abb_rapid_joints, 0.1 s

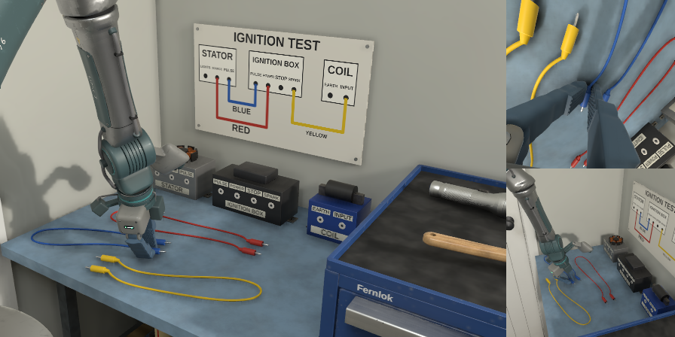R joints -19 40 123 124 5 -45, 524 184 811, 30 17 -94, 81 47 34, 9. Torso joints 182. Base. Camera -113 -529 1351, 76 54 -36, 59 -81 3
MoveAbsJ [-18.6,40.2,122.6,123.8,4.6,-44.6], vmax, fine, tool0;
g_MoveTo 8.5;
Set_torso [181.8];
Set_base [0.0,0.0,0.0];

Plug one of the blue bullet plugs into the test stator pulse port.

MoveAbsJ [-18.5,40.4,122.5,123.5,4.7,-44.3], vmax, fine, tool0;
g_MoveTo 5.2;
Set_base [0.2,0.2,0.0];
